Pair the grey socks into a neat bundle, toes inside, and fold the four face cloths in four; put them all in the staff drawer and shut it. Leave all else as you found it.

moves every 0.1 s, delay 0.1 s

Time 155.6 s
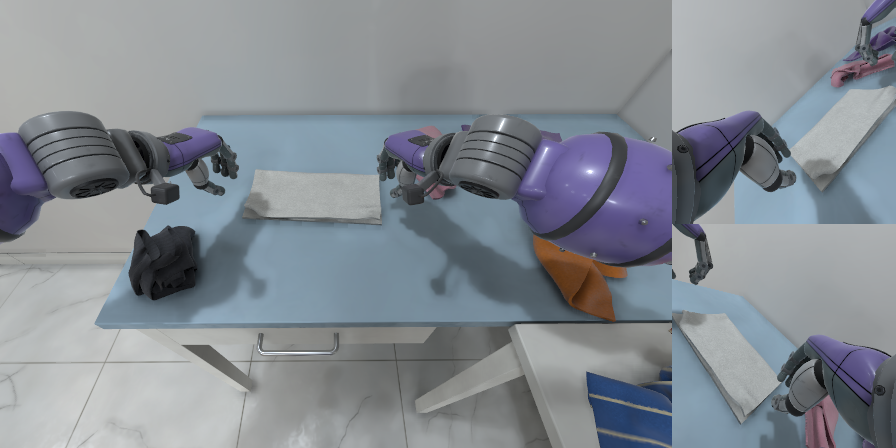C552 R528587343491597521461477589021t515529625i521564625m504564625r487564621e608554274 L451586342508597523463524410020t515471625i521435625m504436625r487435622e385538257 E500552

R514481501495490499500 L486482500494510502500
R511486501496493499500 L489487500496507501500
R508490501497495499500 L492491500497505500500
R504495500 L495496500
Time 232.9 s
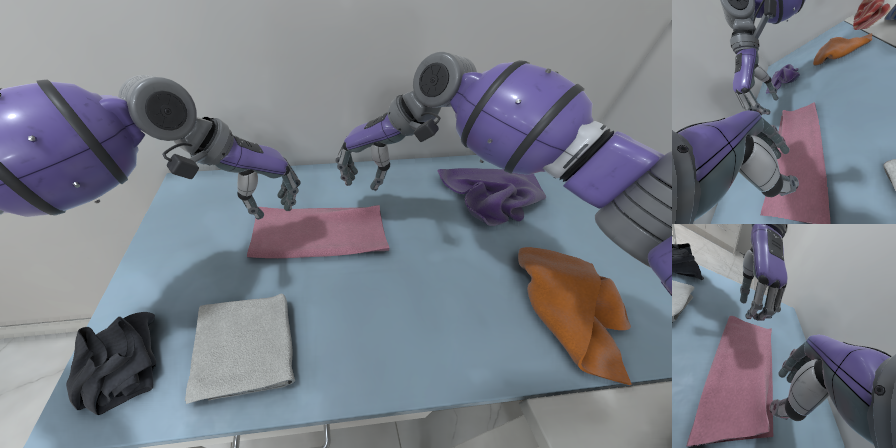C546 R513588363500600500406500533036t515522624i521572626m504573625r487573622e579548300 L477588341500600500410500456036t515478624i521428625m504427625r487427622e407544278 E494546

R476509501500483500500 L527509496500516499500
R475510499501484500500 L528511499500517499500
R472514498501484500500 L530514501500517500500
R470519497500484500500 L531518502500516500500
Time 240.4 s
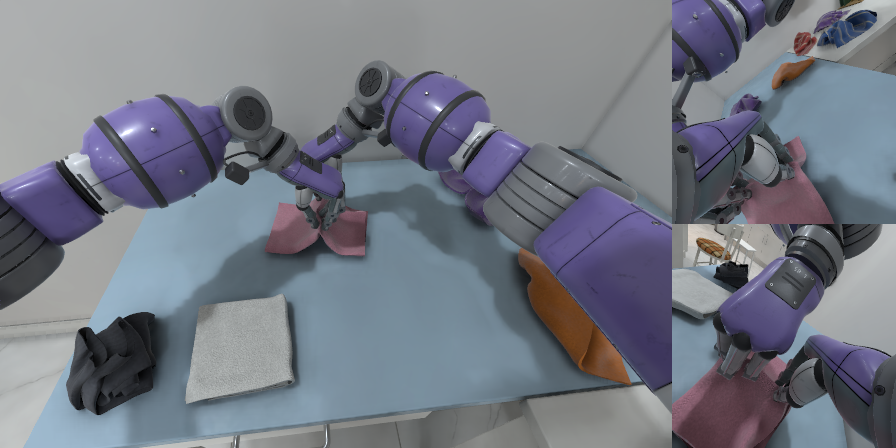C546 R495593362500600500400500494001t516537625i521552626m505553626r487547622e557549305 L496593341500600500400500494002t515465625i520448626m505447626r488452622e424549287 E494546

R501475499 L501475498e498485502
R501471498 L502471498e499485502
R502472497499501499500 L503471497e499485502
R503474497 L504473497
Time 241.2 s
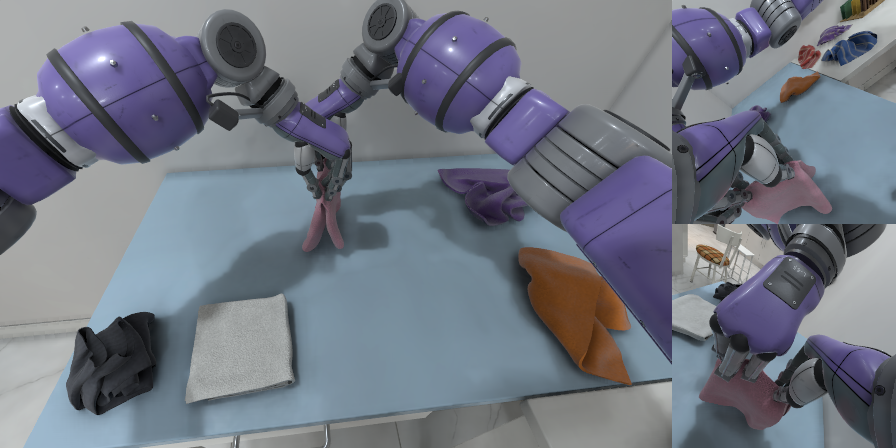C546 R497574359500600500400500494001t516537625i521552626m505553626r487547622e564541305 L499574338500600500400500494002t515465625i520448626m505447626r488452622e423538289 E494546

R515490480 L516491481500499499500
R518492476499499500500 L519492476
R520492475 L520492474499499500500
R522494473499499500500 L522493473
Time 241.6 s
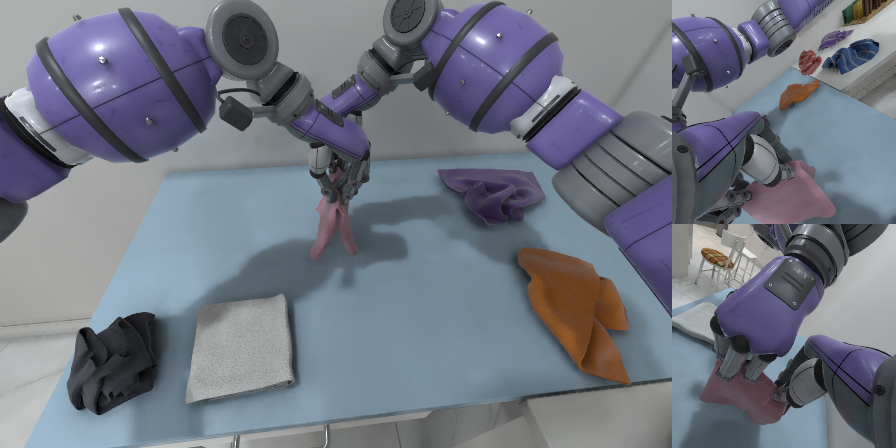C546 R504570350501600500400501493001t516537625i521552626m505553626r487547622e577542302 L506570329500600500400500493002t514465625i520448626m505447626r488452622e423537289 E494546

R522496472499498500500 L523495472500499500500
R521496473 L522497472e503493502
R520498475e529500485 L520498474500499500500
R519499476e526501485 L519499476
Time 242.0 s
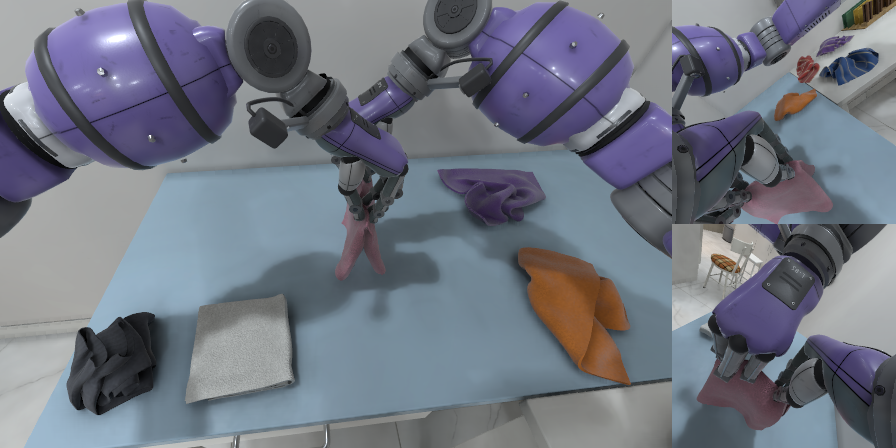C546 R513568338501600500400501492001t516537625i521552626m505553626r487547622e590544296 L516568317500600500400500491002t514465625i520448626m505447626r488452622e425534290 E494546

R519499477500499500500e524502484 L519499477
R519501477e523502484 L519500477
R518501477e523501483 L519500477499499499500
R518501477499499500500 L519501477
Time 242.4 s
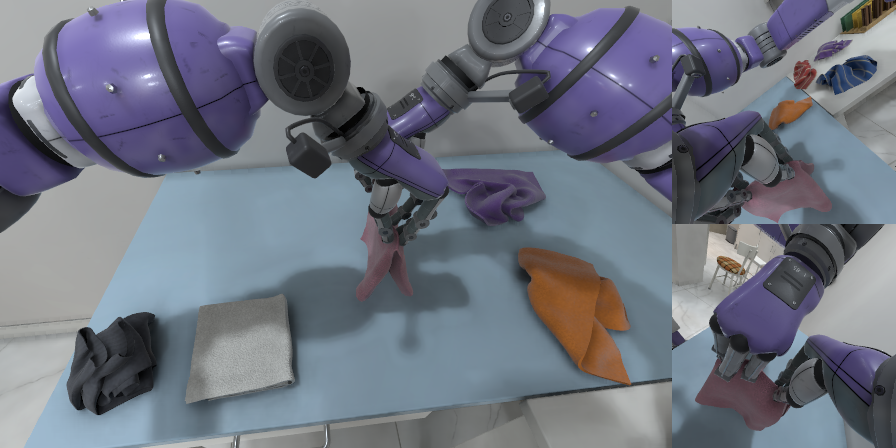C546 R522568328501600500400501491001t516537625i521552626m505553626r487547622e600544289 L524568307500600500400500490002t514465625i520448626m505447626r488452622e429533292 E494546

R518500477 L519501477
R518501477 L518501477500500500500
R519502477 L518502477
R517503480 L517502479
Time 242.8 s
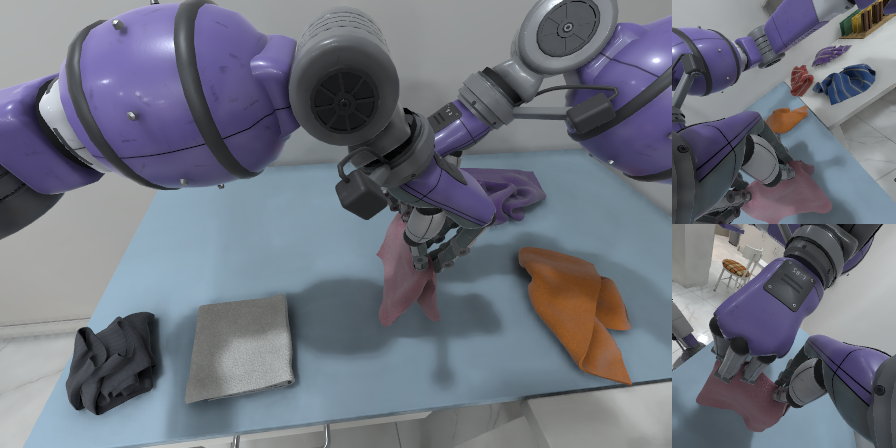C546 R530568318501600500400501490001t516537625i521552626m505553626r487547622e609544280 L532568297500600500401500490002t514465625i520448626m505447626r488452622e436532294 E494546

R514502483 L514502482
R510502487499499500500 L511502486500499500500
R507502491 L507502491
R504501495 L504501496
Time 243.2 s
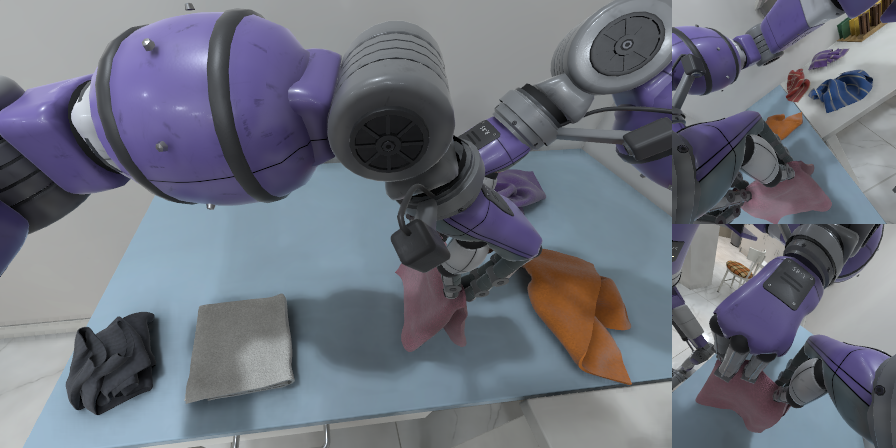C546 R535569311500600499401500489001t516537625i521552626m505553626r487547622e614544274 L538569290500600500401500489002t514465625i520448626m505447626r488452622e441531295 E494546

hold
L500500500
hold
hold
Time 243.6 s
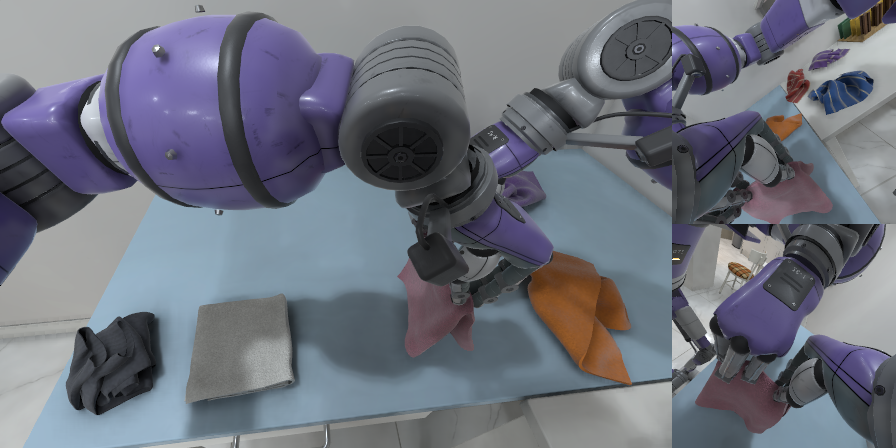C546 R536569310501600499401500489001t516537625i521552626m505553626r487547622e615543274 L539569289500600500401500489002t514465625i520448626m505447626r488452622e441531295 E494546

hold
hold
hold
hold
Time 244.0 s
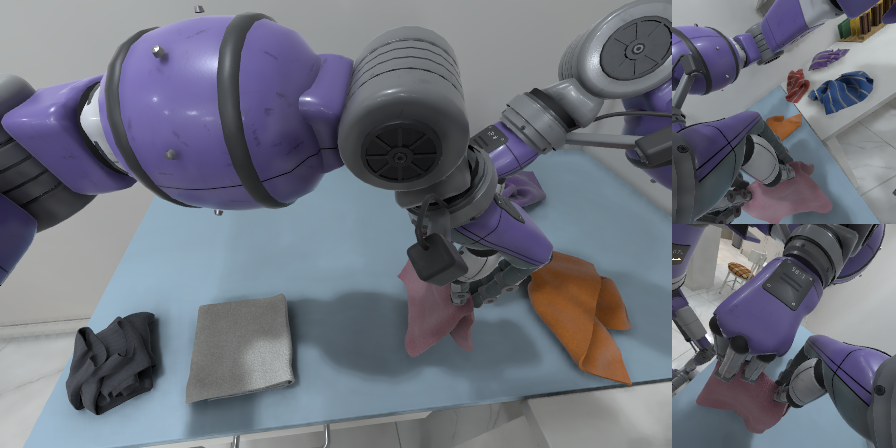C546 R536569310501600499401500489001t516537625i521552626m505553626r487547622e615543274 L539569290500600500401500489002t514465625i520448626m505447626r488452622e441531295 E494546

hold
hold
hold
hold
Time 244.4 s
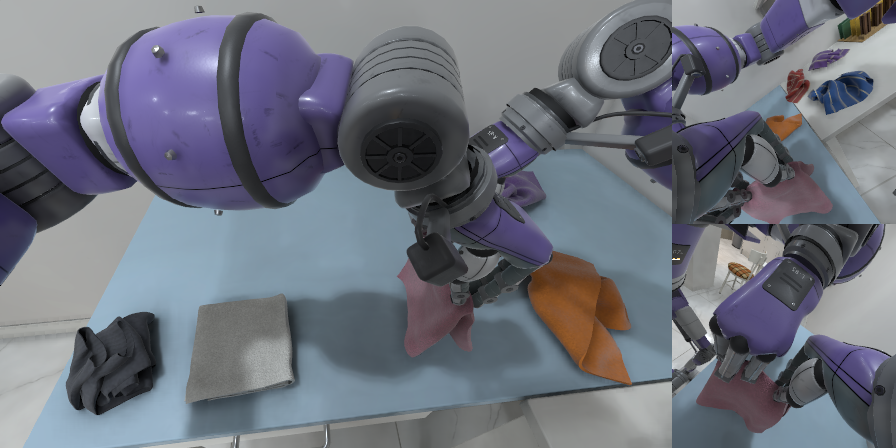C546 R536569310501600499401500489001t516537625i521552626m505553626r487547622e615543274 L539569290500600500401500489002t514465625i520448626m505447626r488452622e441531295 E494546

hold
hold
R501503500 L500503500
R502507501 L501507500
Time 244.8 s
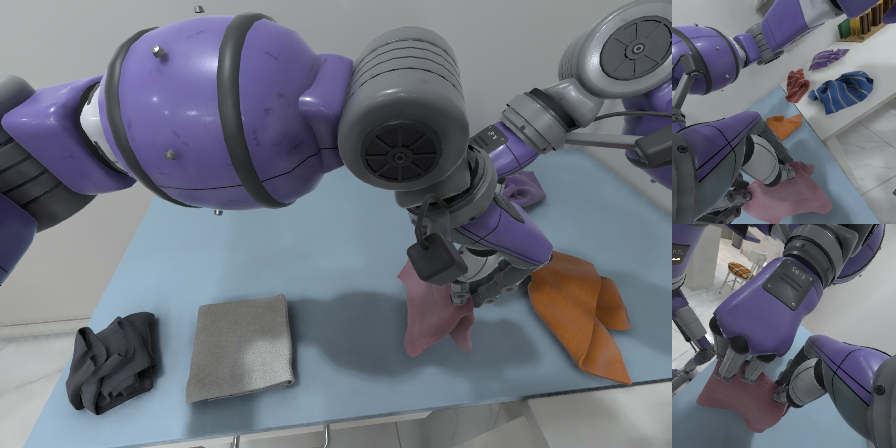C546 R536569310501600499401500489001t516537625i521552626m505553626r487547622e615544274 L539570290500600500401500489002t514465625i520448626m505447626r488452622e441532295 E494546

R502511501501500501500 L501511500
R502513501 L501513500
R500514500501499499500 L499513499501500499500
R495514499501499498500 L495513499501500498500
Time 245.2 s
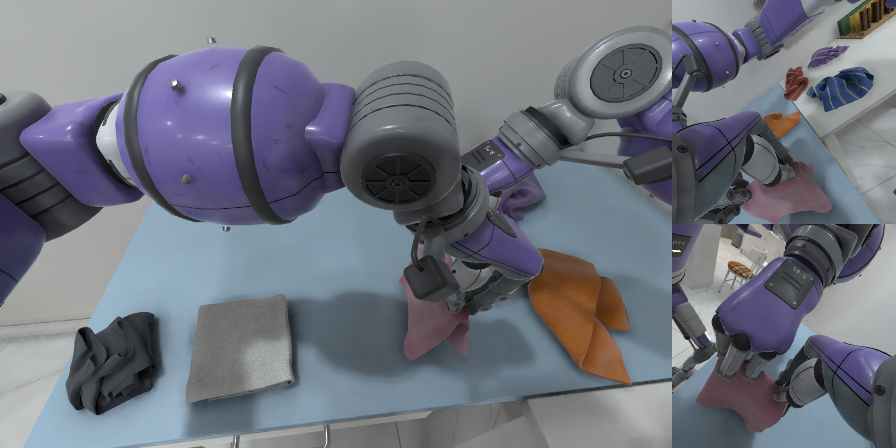C546 R537575311500600500401500489001t516537625i521552626m505553626r487547622e616545272 L539575290501600500401501489002t514465625i520448626m505447626r488452622e441535295 E494546

R488512499501500497500m500488494 L488512499500500497500
R483511499500500496500e491503512 L483511498500500497500
R481510498500500496500 L481510498500500496500
R481510498501500496500t504537482 L481511498500500496500
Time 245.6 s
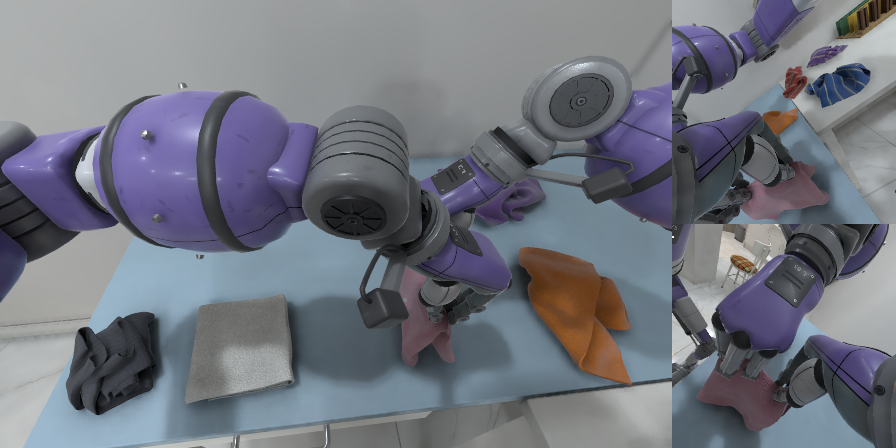C546 R531580310505600501401505489000t516536625i521552626m503552625r487547622e612547277 L533580289506600501401506489002t514465625i520448626m505447626r488452622e432540292 E494546

R482511498501500495500i498477489 L482511498501500496500e475509490
R484511498501500495500m502490495 L483511498501500496500m500513494
R484511498500500496500 L484511498500500495500
R484511499500500496500 L484511498500500495500
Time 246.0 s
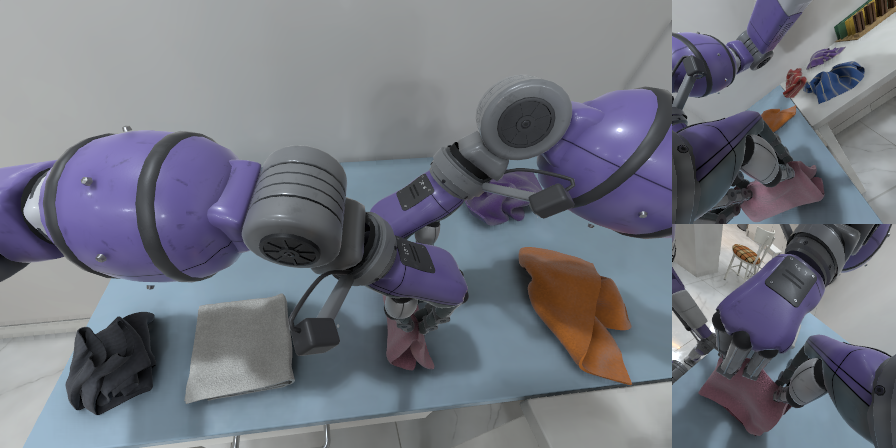C546 R523585309512599502401512489000t516537625i521552626m503552625r487547622e606550283 L526585288512599502401512489002t514465625i520448626m505447626r488452622e421545287 E494546

R484511499501500495500 L484512499500500495500i499521490
R484511499501500495500 L484512498500500495500
R484513498501500494500 L484513498500500495500
R485513498501500494500 L485513498501500495500t505465484
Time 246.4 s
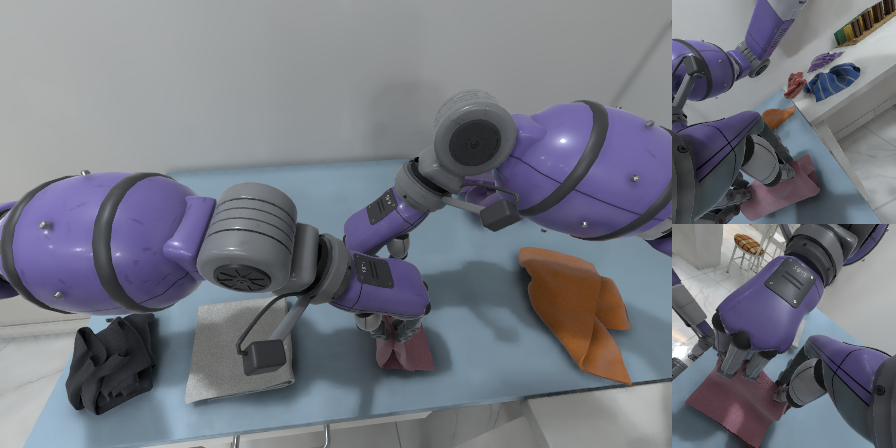C546 R517590308520598502403520489000t516537625i521552626m504552625r487547622e598552288 L519590287520598502403520489002t514464625i521448626m505447627r488452622e412551280 E494546

R485513499501500494500 L485513499501500494500
R485513499501500494500 L485513499500500494500
R485513499501500494500 L485514498500500494500
R485513499501500494500 L485514498501500494500
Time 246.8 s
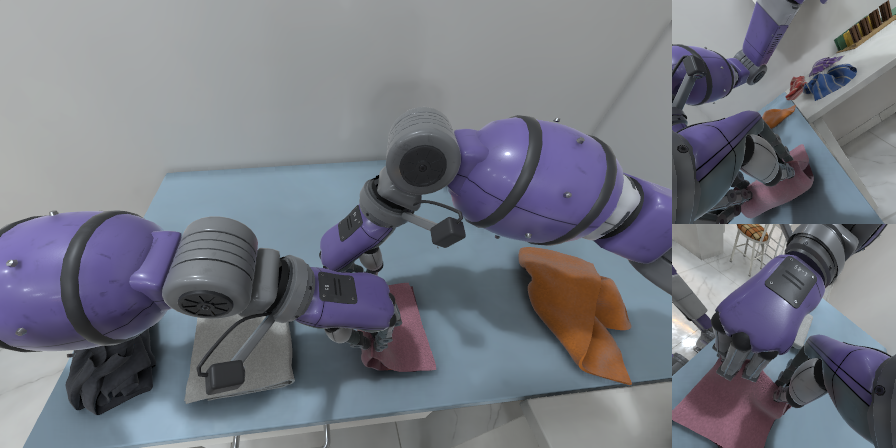C546 R511595308529596503405529490000t516537625i521552626m504551625r487547622e590555293 L513595287528596503405529489002t515464625i521447626m505447627r488452622e403555271 E494546

R485513498501500495500 L485514498501500494500
R485513498501500495500 L485513499500500495500
R486514498501500495500 L485514499500500495500
R486513499501500495500 L486513499500500495500e488498485
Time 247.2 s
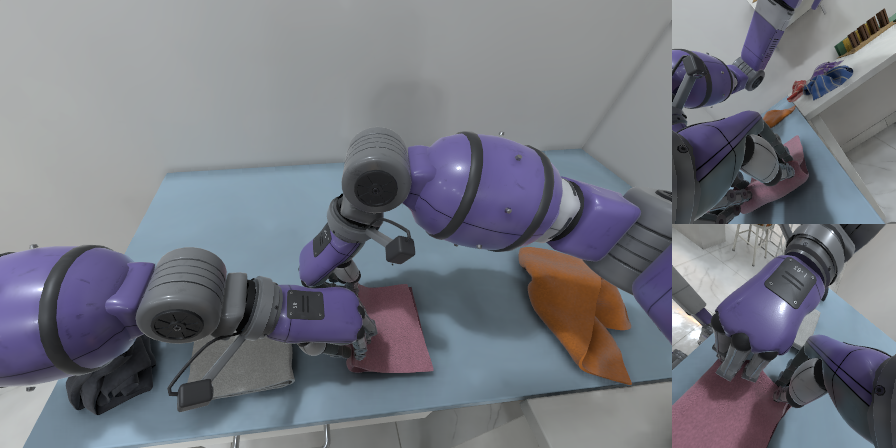C546 R505601307536593505407537490000t516537625i521552626m504551625r487547622e581557297 L507601286536593504407537490001t515463625i521447626m505447627r488452622e397556262 E494546

R488513499500499496500 L488513498500500495500e490498487
R490511499500499497500 L490511499501500496500
R493509499501500498500 L492509499
R495506499501500498500 L495507500500500499500
